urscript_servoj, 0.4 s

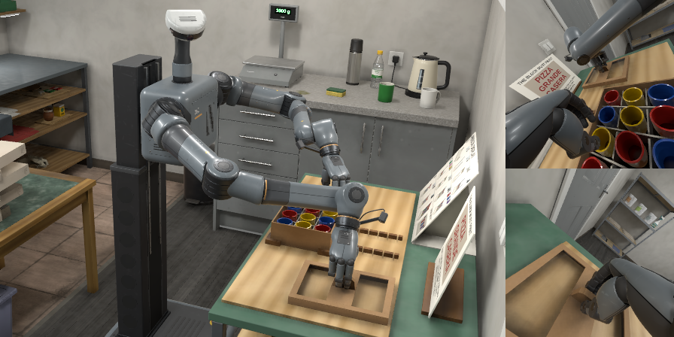R joints 59 44 -57 60 39 -98 112, 690 -402 51, 0 0 -100, 2 -100 0, 7, tips 16 33 123, 24 56 125, 6 56 124, -13 41 65. L joints 65 44 -66 106 60 -51 31, 582 -61 119, 2 -12 -99, -66 75 -10, 24, tips 16 -27 123, 25 -68 124, 6 -67 124, -13 -41 66. Torso joints 635. Base. Camera 825 -1721 878, -27 89 -37, 95 31 5
servoj([1.0282, 0.7698, -0.9911, 1.0386, 0.6871, -1.7033, 1.9589]) # right
rq_move(237) # right
set_thumb([0.016, 0.033, 0.123]) # right
set_index([0.024, 0.056, 0.125]) # right
set_middle([0.006, 0.056, 0.124]) # right
set_ring([-0.013, 0.041, 0.065]) # right
servoj([1.1422, 0.7676, -1.1512, 1.8571, 1.0402, -0.8913, 0.5480]) # left
rq_move(190) # left
set_thumb([0.016, -0.027, 0.123]) # left
set_index([0.025, -0.068, 0.124]) # left
set_middle([0.006, -0.067, 0.124]) # left
set_ring([-0.013, -0.041, 0.066]) # left
set_torso([0.635])
set_base([0.000, 0.000, 0.0000])

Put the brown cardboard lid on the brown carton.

servoj([1.0515, 0.7983, -0.9655, 1.0790, 0.6946, -1.7554, 1.9403]) # right
rq_move(255) # right
set_thumb([0.021, 0.061, 0.111]) # right
set_index([0.023, 0.042, 0.119]) # right
set_middle([0.006, 0.042, 0.117]) # right
set_ring([-0.013, 0.041, 0.060]) # right
servoj([1.1457, 0.8801, -1.1194, 1.7884, 1.2360, -0.8397, 0.3354]) # left
set_thumb([0.016, -0.026, 0.123]) # left
set_base([0.000, 0.000, 0.0002])
